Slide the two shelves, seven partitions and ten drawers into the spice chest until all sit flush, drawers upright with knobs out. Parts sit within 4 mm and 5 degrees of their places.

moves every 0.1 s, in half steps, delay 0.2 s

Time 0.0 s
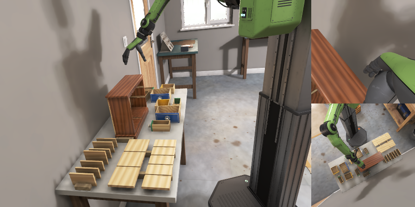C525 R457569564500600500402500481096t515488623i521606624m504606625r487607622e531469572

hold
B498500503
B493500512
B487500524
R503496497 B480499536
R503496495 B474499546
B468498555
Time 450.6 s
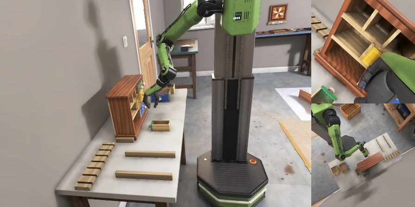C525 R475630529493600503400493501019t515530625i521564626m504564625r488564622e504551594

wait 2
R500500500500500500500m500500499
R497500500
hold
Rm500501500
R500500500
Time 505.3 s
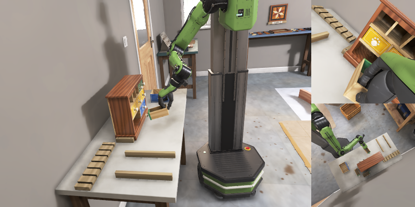C525 R496629514498600501400498494000t516539624i524552625m505552625r490541559e519567589

R499512508501478502500
R499510508501478502500
R501510507500476500500
R503512507500476500500
R503510510500478500500
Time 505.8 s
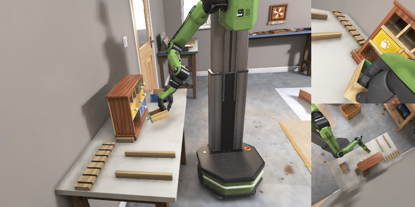C525 R496632516498600502404498473000t516539624i524552625m505552625r490541559e517564594

R503510510501478502500
R506510511501476502500
R506508511500476500500
R506508511500476500500
R509508511500478500500
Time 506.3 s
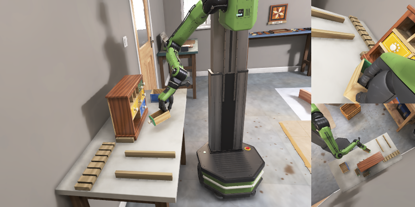C525 R497636519497600502412499452000t516539624i524552625m505552625r490541559e515561599

R509508511500478500500
R508508514501476502500
R508506514501476502500
R511506514500478500500
R511506514500478500500
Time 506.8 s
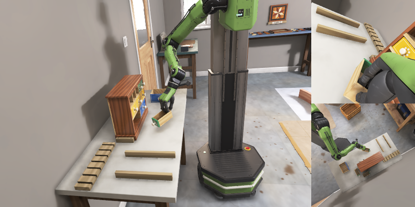C525 R499638522497600502425499434000t516539624i524552625m505552625r490541559e513557604

R511506514500476500500
R513506516500476500500
R513504516499478498500
R515504516499478498500
R517502517499476498500
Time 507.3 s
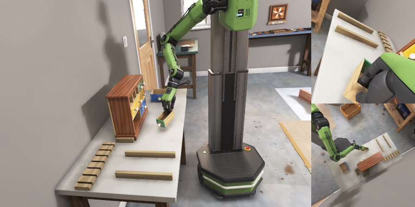C525 R502640526496600502441500419000t516539624i524552625m505552625r490541559e511553608

R515502519499476498500
R515502519499478498500
R517502517499478498500
R518502519499476498500
R518500522499476498500
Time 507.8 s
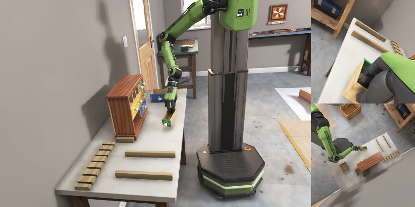C525 R506641530497600501458500409000t516539624i524552625m505552625r490541559e509548611

R518500522499478498500
R519498521499478498500
R517498517499482498500
R513498513499486498500
R506500508499492498500
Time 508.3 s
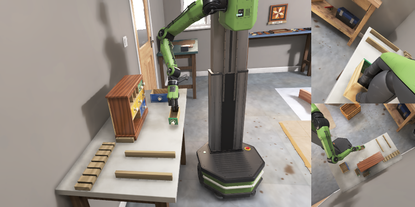C525 R511641536499600500480499402000t516539624i524552625m505552625r490541559e508544614

R503500503
hold
hold
R500500500
R500510500e500510500
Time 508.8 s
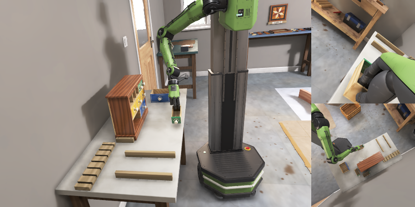C525 R513641538500600499487499401000t516539624i524552625m505552625r490541559e507542615

R500526500e500526500
R500542497e504544502
R500550497e507554502
R500550497e507554502
R502544499e500544500
